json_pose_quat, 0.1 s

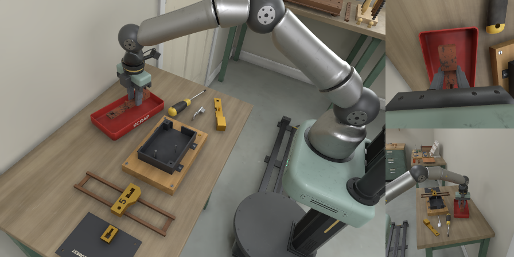R 684 171 55, 0 0 -100, -97 25 0, 26. Camera 268 756 665, 22 -66 -72, -90 -43 12
{"arm": {"position": [0.684, 0.171, 0.055], "rotation": [0.000, 0.614, -0.789, -0.002], "gripper": 0.026}}

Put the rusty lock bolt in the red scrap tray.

{"arm": {"position": [0.682, 0.173, 0.044], "rotation": [0.001, 0.614, -0.789, -0.002], "gripper": 0.000}}
